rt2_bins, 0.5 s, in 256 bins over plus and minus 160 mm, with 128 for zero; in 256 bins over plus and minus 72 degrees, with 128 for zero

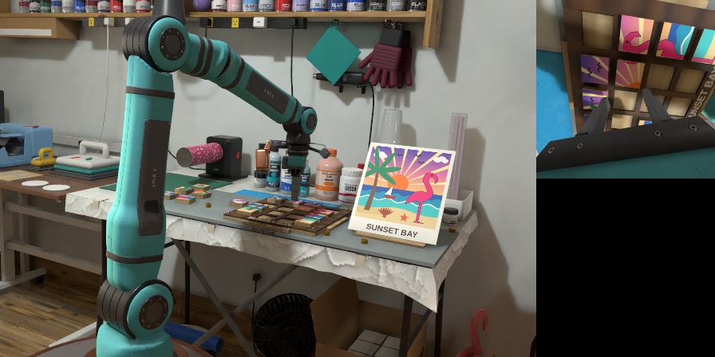R 619 106 81, 0 -1 -100, -70 -72 0, 58. Camera -438 -1140 440, 60 78 -19, 80 -60 5

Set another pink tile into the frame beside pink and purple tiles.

0 85 226 128 128 128 174 121
